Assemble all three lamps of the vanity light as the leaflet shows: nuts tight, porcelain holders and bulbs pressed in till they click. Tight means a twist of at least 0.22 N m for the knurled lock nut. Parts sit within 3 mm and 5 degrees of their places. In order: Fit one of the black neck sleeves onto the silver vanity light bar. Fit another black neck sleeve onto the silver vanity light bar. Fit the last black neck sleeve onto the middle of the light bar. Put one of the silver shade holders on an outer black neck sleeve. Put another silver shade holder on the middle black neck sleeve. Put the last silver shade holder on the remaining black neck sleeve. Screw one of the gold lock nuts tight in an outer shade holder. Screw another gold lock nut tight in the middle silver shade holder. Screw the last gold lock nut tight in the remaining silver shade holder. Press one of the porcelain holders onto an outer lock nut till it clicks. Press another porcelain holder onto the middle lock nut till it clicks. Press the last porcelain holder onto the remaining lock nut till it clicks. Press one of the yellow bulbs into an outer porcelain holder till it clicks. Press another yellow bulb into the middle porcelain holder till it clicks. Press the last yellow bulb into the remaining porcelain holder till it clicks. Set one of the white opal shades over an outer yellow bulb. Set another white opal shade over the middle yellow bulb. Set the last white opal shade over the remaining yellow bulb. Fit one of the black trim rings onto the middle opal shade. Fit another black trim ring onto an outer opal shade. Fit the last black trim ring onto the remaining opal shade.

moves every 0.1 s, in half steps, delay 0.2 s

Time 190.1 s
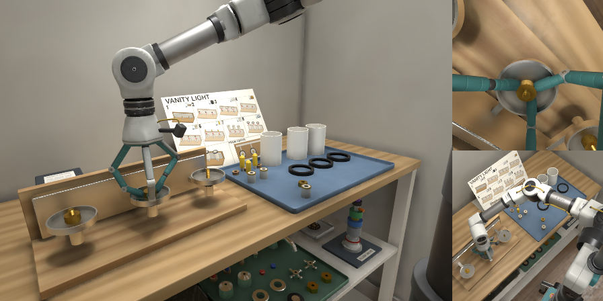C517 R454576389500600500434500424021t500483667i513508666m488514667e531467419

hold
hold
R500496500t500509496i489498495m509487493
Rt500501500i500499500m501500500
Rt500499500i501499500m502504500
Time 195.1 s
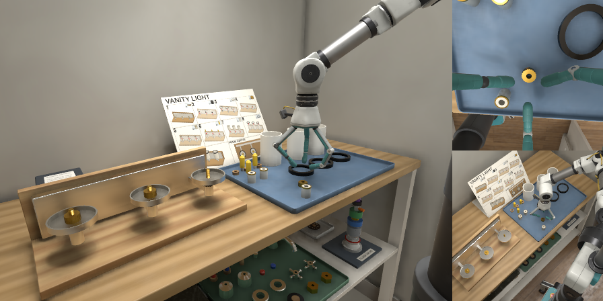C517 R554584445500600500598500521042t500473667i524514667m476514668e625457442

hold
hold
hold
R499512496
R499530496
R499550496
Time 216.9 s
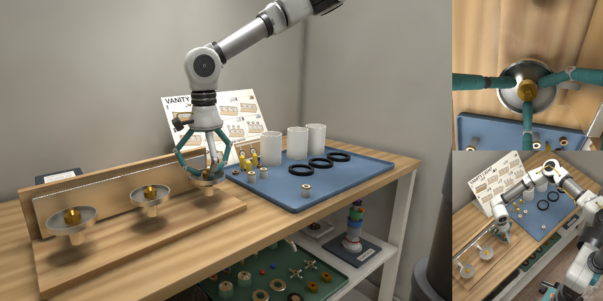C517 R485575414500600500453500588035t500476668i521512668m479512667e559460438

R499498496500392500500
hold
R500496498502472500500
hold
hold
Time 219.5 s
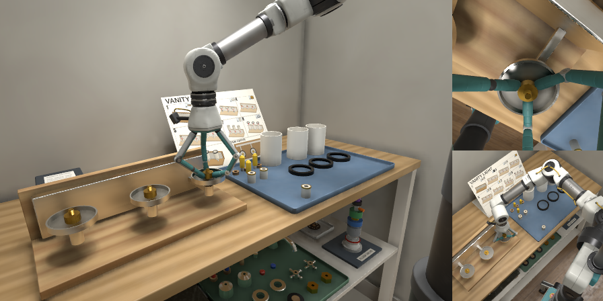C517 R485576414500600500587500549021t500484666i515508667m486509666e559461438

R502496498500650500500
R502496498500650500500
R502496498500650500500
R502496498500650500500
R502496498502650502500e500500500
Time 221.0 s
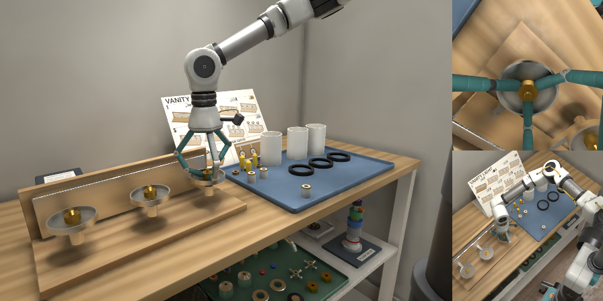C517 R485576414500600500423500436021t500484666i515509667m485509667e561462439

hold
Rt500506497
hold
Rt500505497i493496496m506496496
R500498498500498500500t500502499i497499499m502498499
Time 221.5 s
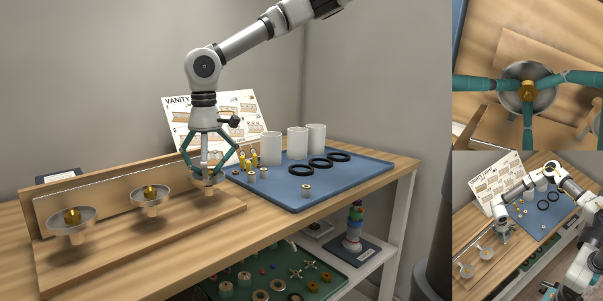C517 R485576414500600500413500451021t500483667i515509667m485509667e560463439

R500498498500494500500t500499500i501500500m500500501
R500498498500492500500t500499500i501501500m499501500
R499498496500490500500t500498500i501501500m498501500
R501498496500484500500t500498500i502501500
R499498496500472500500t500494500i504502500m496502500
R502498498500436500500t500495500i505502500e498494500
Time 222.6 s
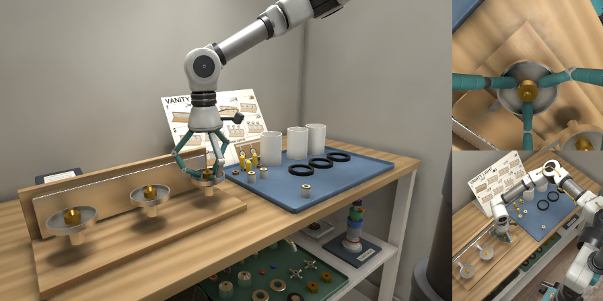C517 R485576414500600500462500407035t500476667i521512667m480512667e560462438

R502498498500348500500m499501501e498494500
R502498498500348500500
R499498496500348500500
R499498496500348500500m499500500
R499498496500348500500
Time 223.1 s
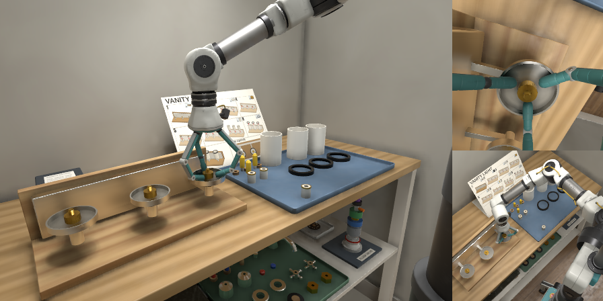C517 R485576414500600500558500418035t500476667i521512667m479512668e559461438

R502498498500348500500
R502498498500348500500
R500498498500348500500e500496500
R500498498500348500500
R500498498500348500500i500500501
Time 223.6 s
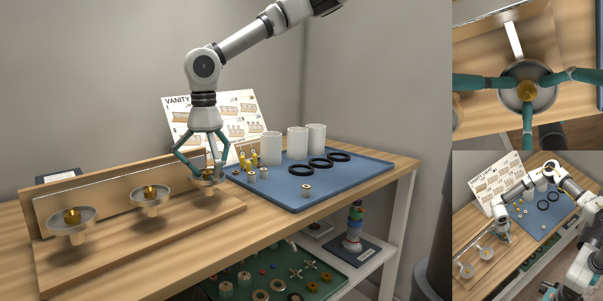C517 R485576414500600500600500505036t500476667i521512667m479512667e559461438

R499498496500350500500
R501498496500350500500
R501498496500348500500m501500500
R502498498500348500500e502498502
R500498498500348500500
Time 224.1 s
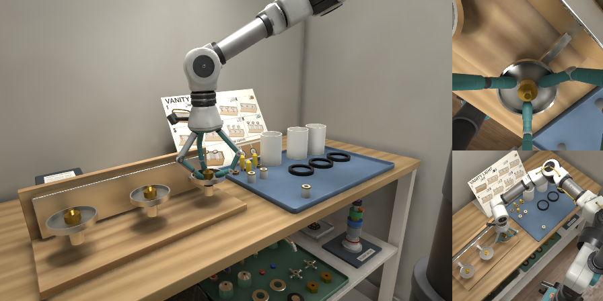C517 R485576414500600500549500587036t500476667i521512668m479512667e559461438

R500498498500348500500i500500499
R499498496500348500500
R499498496500348500500
R500498498500348498500e500498500
R500498498500356498500
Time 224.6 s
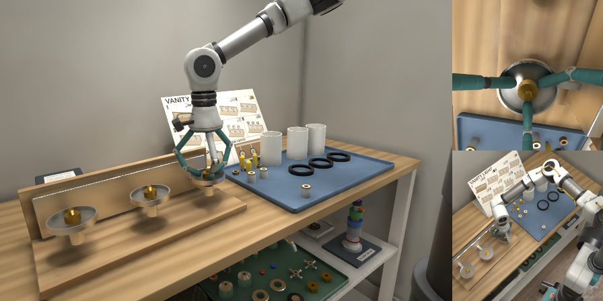C517 R485576414500600500453499588035t500476667i521512667m479512667e559460438

R500498498500394498500
R499498496500438500500
Ri500500501
hold
hold
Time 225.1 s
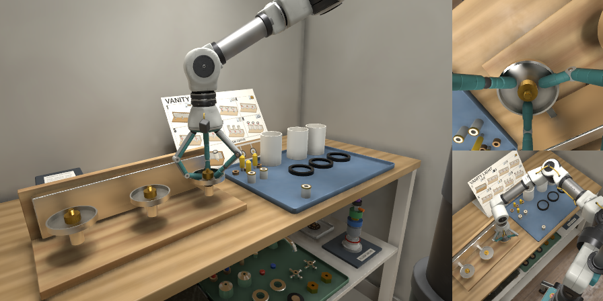C517 R485576414500600500409500541035t500476667i521512667m479512667e559460438

hold
R502498498500502500500t500503500i498498500m502499500
R502498498500506500500t500505500i496497500m504498500
R502498498500510500500t500505500i496497500m504498500
R500498498500514500500t500505500i495498500m504498500
R500498498500526500500t500505500i495498500m504497500
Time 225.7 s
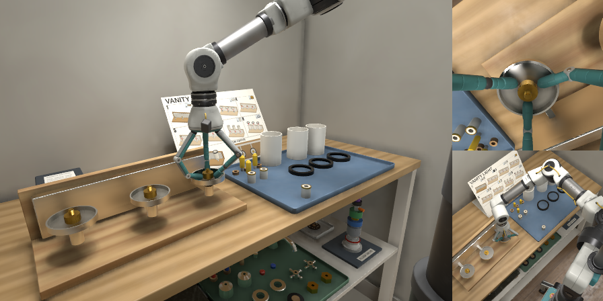C517 R485576414500600500409500541028t500480667i518510668m482511667e559460438

R500498498500542500500t500501500i500501500m504497500
R500498498500574500500t500503498i496498497m503498498
R500498498500604500500t500510493i488493492m511494493
R499498496500628500500t500514491i484491490m513492491e500500500
R499498496500640500500
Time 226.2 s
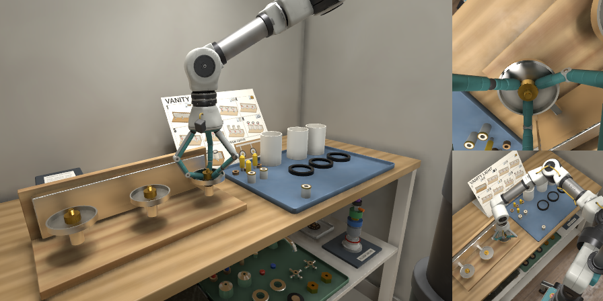C517 R485576414500600500423500564023t500483668i516509667m486509667e559460438

R499496496500646500500t500512494i485492492
R500496498500648500500t500512493i484491491m513491492
R500496498500648500500t500514492i483490490m515490491
R500496498500648500500t500513493i484490491e500500500
R500496498500648500500t500511494i486491492m513492493
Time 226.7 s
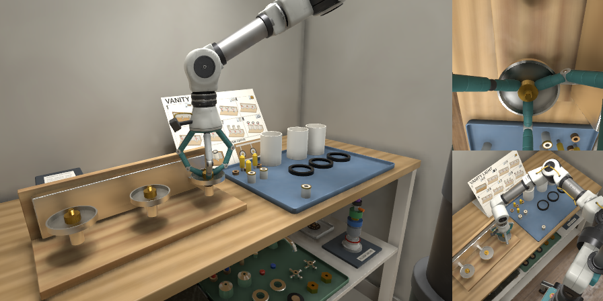C517 R485576414500600500505500600021t500484666i515509667m486509666e559461438

R500496498500648500500t500512493i485491491m514492492
R500496498500648500500t500514492i483490490m516490490
R502496498500646500500t500516491i481489488m518489489
R502496498500646500500t500511494i486491492m513492492
R502496498500646500500e504504501
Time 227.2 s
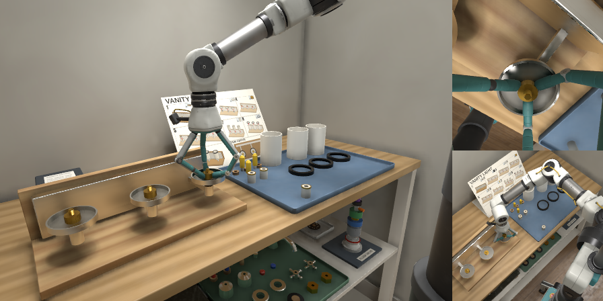C517 R485576414500600500585500552021t500484666i515509667m486509666e559461438

R502496498500648500500
R502496498500648500500
R502496498502648500500t500513493i484490491m515491491
R502496498502648500500t500512494i485491492m514492492e504502501
R502496498502648502500i485491491
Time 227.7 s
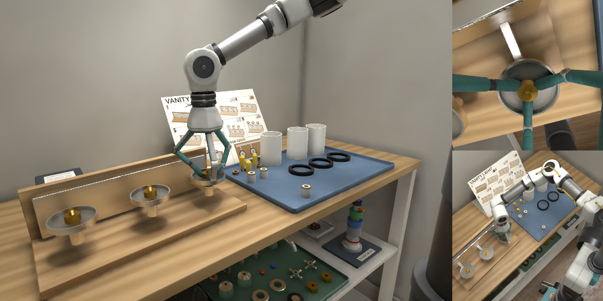C517 R485576414500600500591500459021t500484666i515509667m486509666e560462438

R502498498500644502500t500514492i483489489m516490490
R502498498500628502500t500516491i481488488m518489488e502498502
R502498498500608500500t500515492i482489489m517490489
R502498498502592500500t500516491i481488488m518489488
R502498498502582500500t500516490i480488487m519488487
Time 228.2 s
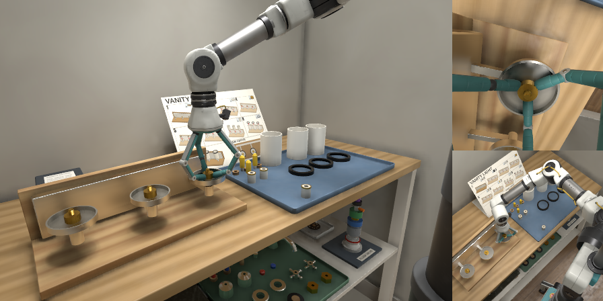C517 R485576414500600500521500402021t500484666i515508667m486509667e560462438

R502498498502568500500
R502498498502556500500m518487487
R502498498502548500500
R502498498502544502500
R504498497502542502500
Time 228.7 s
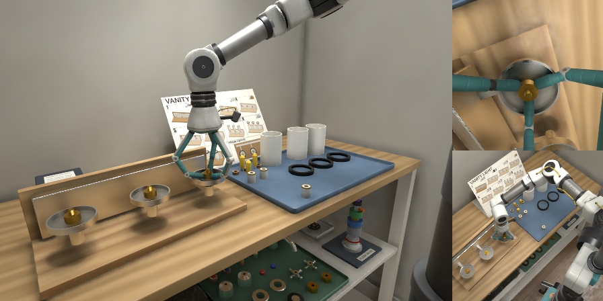C517 R485576414500600499473500404021t500484666i517507667m487511667e560462438

R503498495502540500500t500516491i477492487m516484488
R503498495502530500500
Ri476492487m515483487
hold
hold
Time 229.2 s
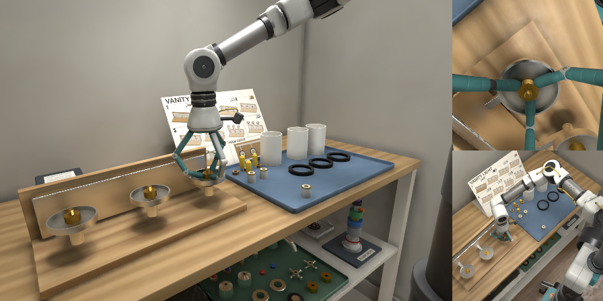C517 R485576414500600500451500413022t500484666i518506667m488512667e560462439

Ri476493487m515482487
hold
Rt500512493i482494490m513488490
R501496496t500504498i493498497m504495497
Rt500499500i500500501m500501500
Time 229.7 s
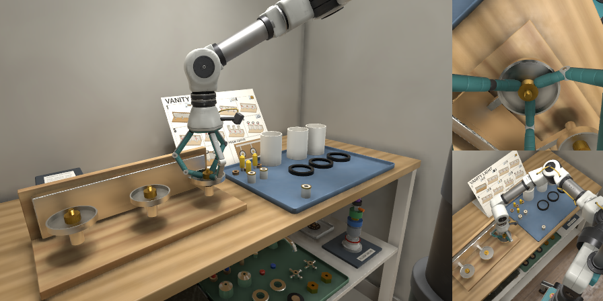C517 R485576414500600500449499414022t500484666i517506667m487511667e560462439

Rt500499500i501500500m499501500
Rt500498500i502501500m498501500
Rt500498500i503501500m498501500
R501494496t500494500i505503500m494502500
R501482496t500492500i505505500m492502500
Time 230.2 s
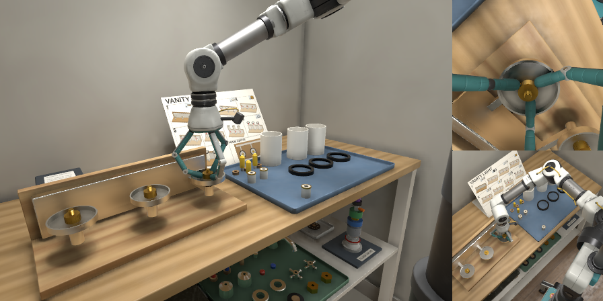C517 R485576414500600500449500414027t500481667i519507668m485513667e560462439

R502468498i504506499m493501500
R500444498i501504499m496499500
R500424498t500500501i500502500
R499414496
R499416496
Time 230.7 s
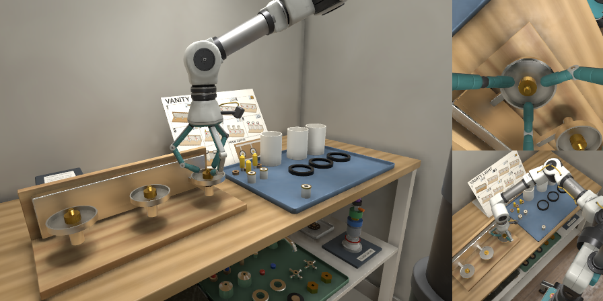C517 R485569414500600500449500414041t500473667i524514667m477514667e561458439

R501430496
R500446498
R500466498
hold
hold
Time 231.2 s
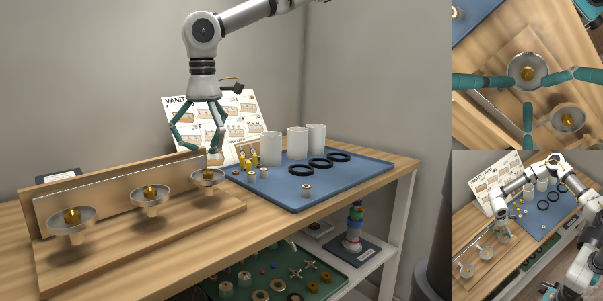C517 R485557414500600500449500414041t500474668i524514667m477513667e564452441

hold
hold
Rt500497504i502501504m497501504
Rt500481518i514508518m485508518
Rt500457529i536521530m464521530
Rt500443526i544526527m456526527
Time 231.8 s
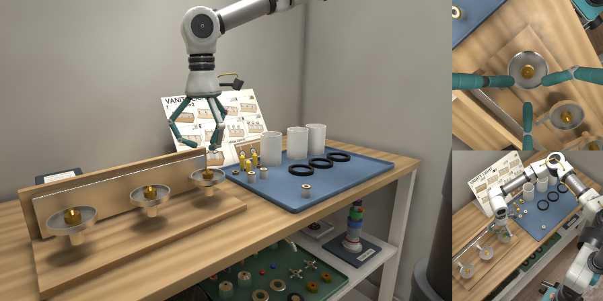C517 R485556414500600500449500414052t500468675i528516674m472516674e563452441

Rt500454513i537522514m463522514
Ri525514502m475514502
Rt500491499m487507499
hold
hold
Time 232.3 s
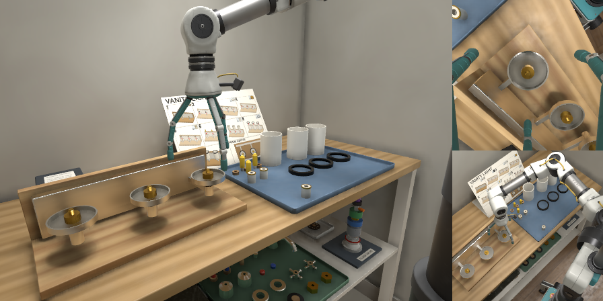C517 R485556414500600500449500414175t500406700i582547700m418547700e563452441

R504488501500488500500t500505500i495497500m506497500
R510478509500478500500t500511500i490494500m511494500e515486506
R520476523500466500500t500512500i490494500m511494500
R530482535500458500500t500511500i490494500m510494500
R536494547500456500500t500512500i490494500m511494500
